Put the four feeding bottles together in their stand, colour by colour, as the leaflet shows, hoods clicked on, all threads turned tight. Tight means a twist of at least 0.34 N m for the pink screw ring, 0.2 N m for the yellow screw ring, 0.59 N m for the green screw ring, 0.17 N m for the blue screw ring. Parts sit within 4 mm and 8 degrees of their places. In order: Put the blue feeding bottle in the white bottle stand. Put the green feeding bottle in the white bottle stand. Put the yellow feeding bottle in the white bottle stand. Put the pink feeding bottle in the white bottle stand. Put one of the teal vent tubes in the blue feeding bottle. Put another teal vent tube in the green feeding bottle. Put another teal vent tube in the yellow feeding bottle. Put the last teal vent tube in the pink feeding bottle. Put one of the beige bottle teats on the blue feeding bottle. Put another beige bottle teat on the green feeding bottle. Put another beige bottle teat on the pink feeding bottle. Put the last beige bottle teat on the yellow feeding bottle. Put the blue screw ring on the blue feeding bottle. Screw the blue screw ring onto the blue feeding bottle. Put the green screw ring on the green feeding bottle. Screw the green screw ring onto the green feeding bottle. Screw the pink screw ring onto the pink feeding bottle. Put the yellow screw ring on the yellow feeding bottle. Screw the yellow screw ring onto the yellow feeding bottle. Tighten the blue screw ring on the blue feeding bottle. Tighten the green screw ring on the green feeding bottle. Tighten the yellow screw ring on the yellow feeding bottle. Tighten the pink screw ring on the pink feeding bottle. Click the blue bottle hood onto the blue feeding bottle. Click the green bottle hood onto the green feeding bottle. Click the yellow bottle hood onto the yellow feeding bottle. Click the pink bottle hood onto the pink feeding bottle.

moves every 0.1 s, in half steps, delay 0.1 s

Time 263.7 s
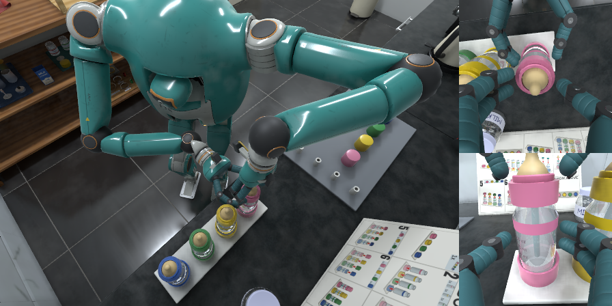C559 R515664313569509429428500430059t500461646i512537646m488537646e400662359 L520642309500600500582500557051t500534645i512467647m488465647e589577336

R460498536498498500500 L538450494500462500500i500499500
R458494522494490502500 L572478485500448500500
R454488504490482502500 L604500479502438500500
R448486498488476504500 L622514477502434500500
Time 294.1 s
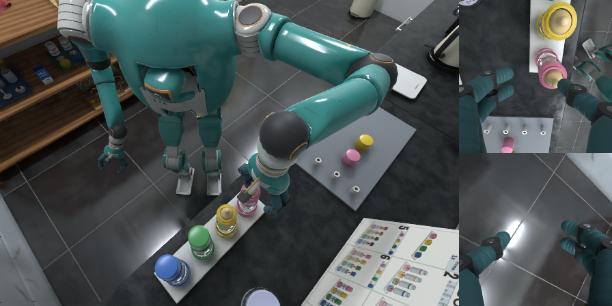C559 R364767387462586467408465516061t500460646i512539647m488538647e374663456 L526631302499600499429500570053t500536645i512466647m488465646e581586351

L613522569502466498500e563464621
L611528569500466500500e549462626
L613534569500464500500
L613534567502466500500
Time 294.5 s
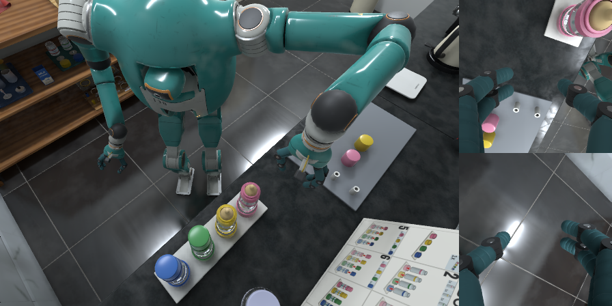C559 R364767387462586467408465516061t500460646i512539647m488538647e374663456 L550637318500600499413500549053t500536645i512466647m488465646e595579377

L611532567502466500500
L611532567500466500500
L613532569500466498500e485458588
L613532569500464498500
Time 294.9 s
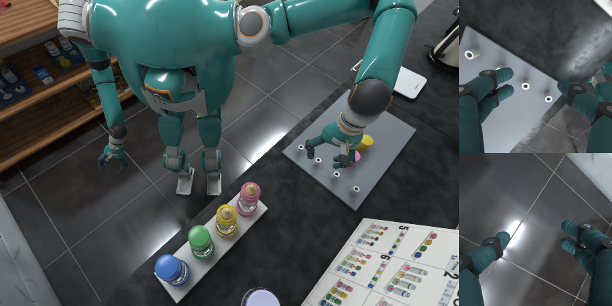C559 R364767387462586467408465517061t500460646i512539647m488538647e374663456 L577645336500600500402500521053t500536645i512466647m488465646e595565407

L611536567500464500500
L611540567502466500500
L611544567502466498500
L607544567500466498500e496498520
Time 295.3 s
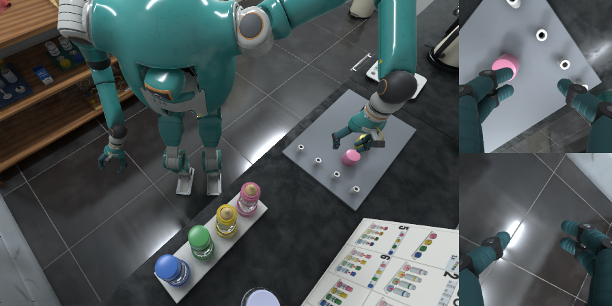C559 R364767387462586467408465517061t500460646i512539647m488538647e374663457 L598652349499600500400499497053t500536645i512466647m488465646e592561415

L603542563500468498500
L593538557500472498500
L566530543500478498500
L540518524500486498500
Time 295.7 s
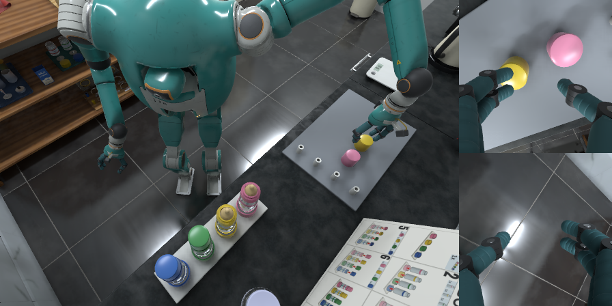C559 R364767387462586467408465516061t500460646i512539647m488538647e374663456 L620661363500600500404500473053t500536645i512466647m488465646e592561417

L520508512
hold
L500500500500500500500
hold
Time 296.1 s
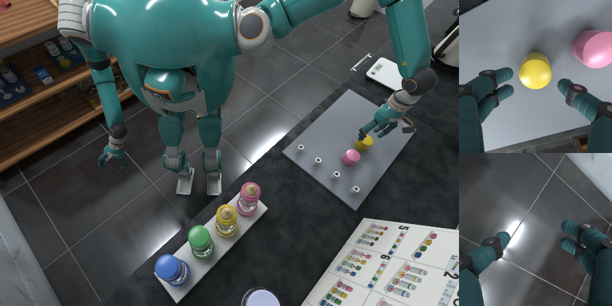C559 R364767387462586467408465517061t500460646i512539647m488538647e374663456 L626664367500600500406500467053t500536645i512466647m488465646e592562417

hold
L498520498
L496540496
L498542498
L500534500
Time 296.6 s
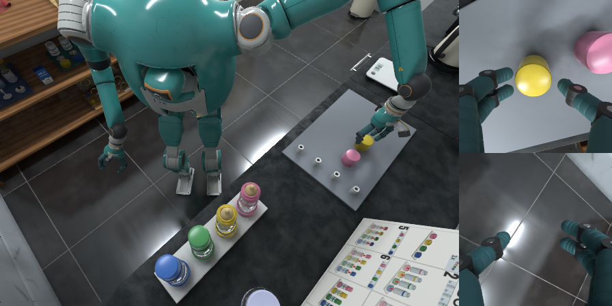C559 R364767387462586467408465517061t500460646i512539647m488538647e374663456 L625669366500600500406500467053t500536645i512466647m488465646e593563415

L500518500
L500506500
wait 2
Lt500496500i500505499m500504500
Lm500505500
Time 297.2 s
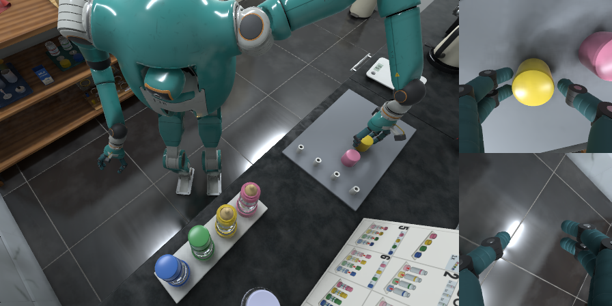C559 R364767387462586467408465517061t500460646i512539647m488538647e374663456 L625673366500600500406500467053t500536645i512466647m488465646e594565412

Lt500495500i500505500m500505500
Lt500496500i500504500m500505500
Lt500496500i500504500m500505500
Lt500499500i500501500m500501500
Lt500495499i500503499m500503499
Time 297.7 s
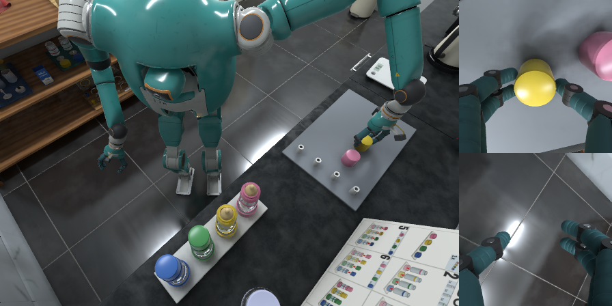C559 R364767387462586467408465517061t500460646i512539647m488538647e374663456 L625673366500600500406500467043t500531645i512471647m488471647e594565412

Lt500489497i500507498m500507498
L500496500t500486497i500510498m500509498
L498482498t500488497i500509498m500509498
L494464496t500488497i500510498m500511498
L472438484500504500500t500488497
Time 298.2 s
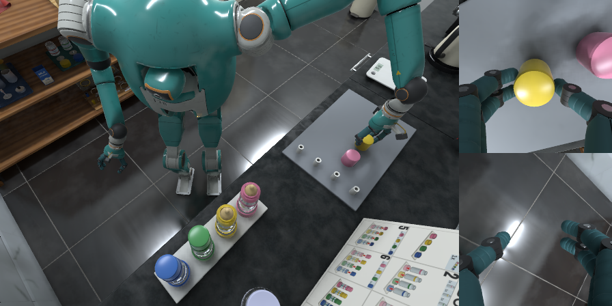C559 R364767387462586467408465517061t500460646i512539647m488538647e374663456 L625670366500600500406500467040t500529645i512472646m488472646e594564413

L448420470500510500500e482478534
L420424455500520500500m500510498
L399436443500528502500
L393446439500536502500
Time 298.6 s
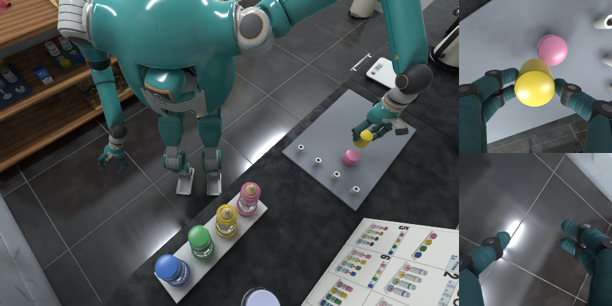C559 R364767387462586467408465517061t500460646i512539647m488538647e374663456 L612654358501600500402501478039t500529645i512473646m488472646e591559419

L389448435500540502500
L387454435500542502500
L385460435500542502500
L385464433500542500500
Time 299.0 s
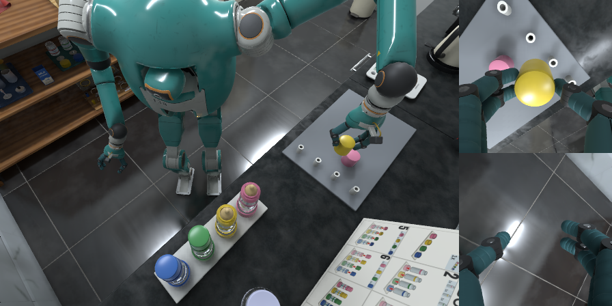C559 R364767387462586467408465517061t500460646i512539647m488538647e374663457 L588643344500600500400500508039t500529645i512473646m488473646e591560415

L383466433500542502500
L383468433500540502500
L383468433500540502500
L383468435500542502500e495562372
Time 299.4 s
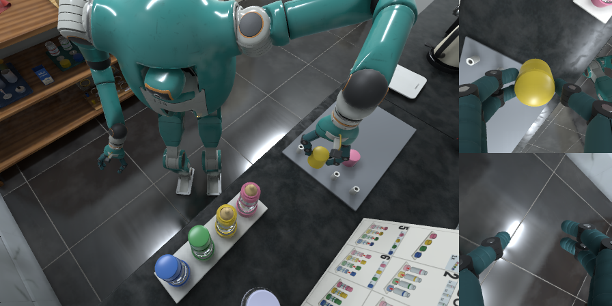C559 R364767387462586467408465517061t500460646i512539647m488538647e374663456 L562636329500600500408500539039t500529645i512473646m488473646e596569397

L385468435500542500500e475554364
L385466433500542500500e455544362
L383472435500540500500
L381480435500540500500
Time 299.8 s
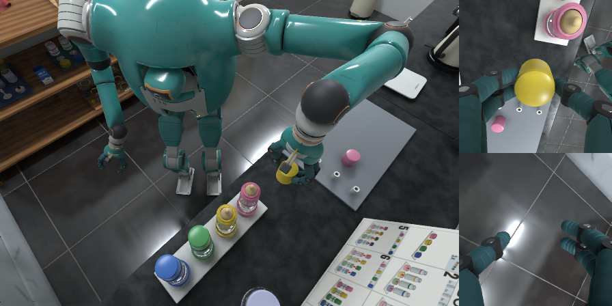C559 R364767387462586467408465517061t500460646i512539647m488538647e374663456 L538628313500600500425500566039t500529645i512473646m488473646e592581368

L381492435500542500500
L387500437500540502500
L397504443500534502500e415494429
L426508459498524500500e438484457
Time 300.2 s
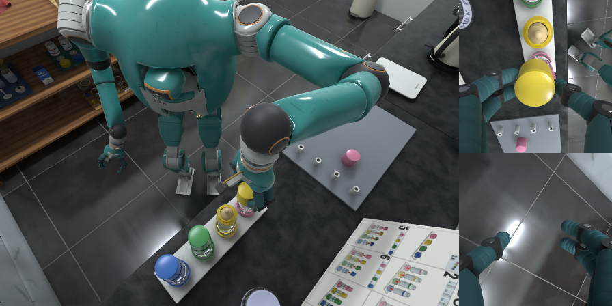C559 R364767387462586467408465517061t500460646i512539647m488538647e374663456 L513627299500600501448499586039t500529645i512473646m488473646e573587342

L454508476498516500500
L482506488
L496504496498502502500
hold
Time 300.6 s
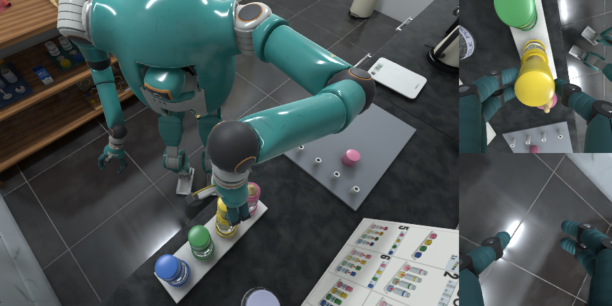C559 R364767387462586467408465516061t500460646i512539647m488538647e374663456 L504628294500600501457500590039t500529645i512473646m488473646e563586335

hold
L500514498t500484496i500512498m500512497
L500530498t500474490i500520494m500520493
L500544500500500498500t500469487i500524492m500525491
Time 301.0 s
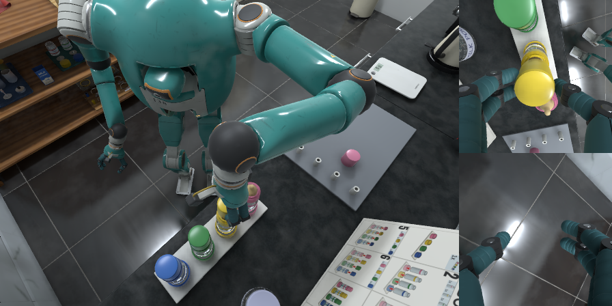C559 R364767387462586467408465517061t500460646i512539647m488538647e374663456 L504630294500600500457500590038t500528645i512473646m488473646e564586335

L500546500t500468486i500526491m500526491
L498538500
L500526500
L500518500
